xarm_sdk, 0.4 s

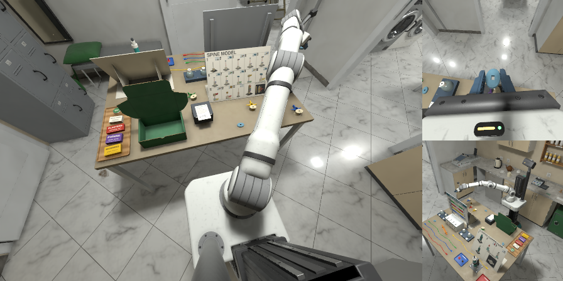R 728 -568 307, 21 -77 -60, -97 -26 -1, 31. Base. Head -13 59. Camera -11 135 717, 50 -11 -86, -22 -98 0
arm.set_servo_cartesian([728.1, -568.4, 306.8, -179.4, -52.9, -75.4])
arm.set_gripper_position(240)
base.move(0.0, 0.0, 0.0)
head.move(-12.8, 59.2)

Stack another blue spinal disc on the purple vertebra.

arm.set_servo_cartesian([726.5, -561.6, 264.6, -179.4, -52.8, -75.4])
arm.set_gripper_position(3)
